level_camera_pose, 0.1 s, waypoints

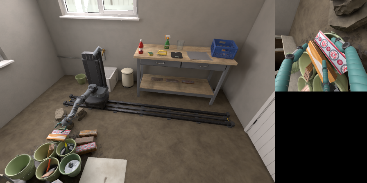R -1015 1443 1080, -70 71 -9, 14 26 95, 98. Base. Camera 1704, 0 61 79, 100 0 0
R246861520430571491514526595098 B500500500

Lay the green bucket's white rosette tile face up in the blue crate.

R246863519
